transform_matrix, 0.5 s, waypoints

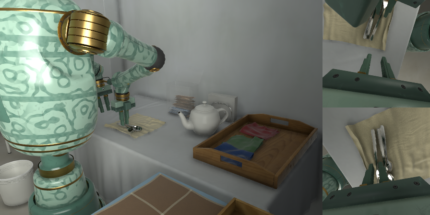R 390 80 37, 1 3 -100, 100 -8 0, 14. L 379 221 79, 1 -25 -97, -100 0 -1, 28. Base. Camera -332 -884 495, 68 66 -31, 69 -72 -5
right matrix: 0.077 0.997 0.006 0.390 0.996 -0.077 0.035 0.080 0.035 0.003 -0.999 0.037; gripper: 0.014
left matrix: 0.003 -1.000 0.009 0.379 -0.969 -0.005 -0.246 0.221 0.246 -0.008 -0.969 0.079; gripper: 0.028
base: 0.000 0.000 0.000

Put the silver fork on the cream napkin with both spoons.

right matrix: 0.077 0.997 0.005 0.390 0.996 -0.078 0.034 0.079 0.034 0.002 -0.999 0.058; gripper: 0.017
left matrix: 0.003 -1.000 0.009 0.379 -0.969 -0.005 -0.246 0.221 0.246 -0.009 -0.969 0.079
